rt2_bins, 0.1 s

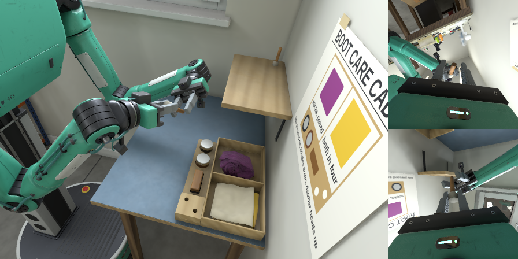R 511 37 364, 47 84 -28, -88 43 -19, 22. L 535 71 328, -3 -99 -10, 86 -8 51, 38. Base. Camera 667 -444 731, -12 74 -66, 97 23 7

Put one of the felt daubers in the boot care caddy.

0 128 128 128 128 128 128 255 128 132 128 128 128 128 166 128 128 128
